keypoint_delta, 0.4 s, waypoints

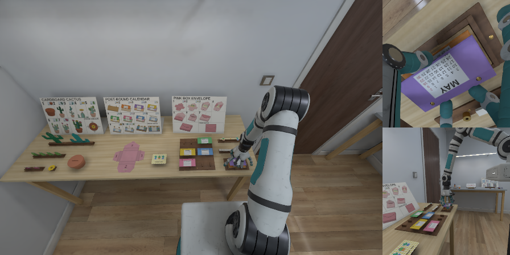R 316 896 482, 1 100 0, -2 0 100, 61, tips 0 -39 147, 90 -29 145, 23 31 146, -22 31 146, -89 -29 145. Base. Camera 936, 0 75 66, 100 0 0

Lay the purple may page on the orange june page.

R500503499499500515500500485t500509497i500500500m499494498r502493498l499500500 B500500500
